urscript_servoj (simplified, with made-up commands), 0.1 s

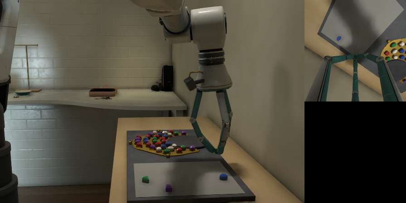R joints 90 23 -102 104 78 -77 -23, 581 9 55, 10 1 -99, -27 96 -2, 11, tips 0 -12 199, 10 6 200, -9 6 199. Torso joints 336. Base. Camera 468 -741 301, -6 98 -17, 100 6 0
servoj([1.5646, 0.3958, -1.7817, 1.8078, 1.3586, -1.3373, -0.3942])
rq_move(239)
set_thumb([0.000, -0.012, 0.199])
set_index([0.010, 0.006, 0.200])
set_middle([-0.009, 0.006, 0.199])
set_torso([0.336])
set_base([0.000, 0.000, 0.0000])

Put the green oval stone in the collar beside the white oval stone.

servoj([1.5716, 0.3350, -1.7854, 1.8106, 1.3744, -1.3413, -0.5444])
rq_move(255)
set_thumb([0.000, -0.010, 0.199])
set_index([0.006, 0.003, 0.198])
set_middle([-0.004, 0.005, 0.197])
